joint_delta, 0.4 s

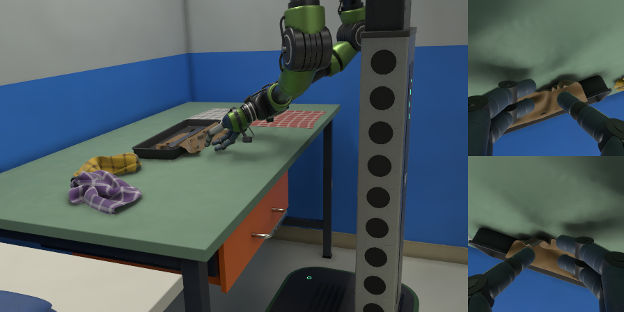R joints -45 -18 84 -79 -72 -26, 426 -122 837, 74 4 -67, -36 87 -35, 22, tips 0 -20 146, 12 19 147, -12 19 147. L joints -55 -17 83 -73 -86 -23, 393 113 836, 74 4 -67, 27 90 35, 22, tips 0 20 145, 12 -19 147, -12 -19 147. Torso joints 762. Base. Camera -269 1350 1204, 41 -87 -28, -91 -42 -5

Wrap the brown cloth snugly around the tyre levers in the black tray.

R491480551513486470501t500500500i500499500m500500500 L488482549506481473499t500500500i500500500m500499500
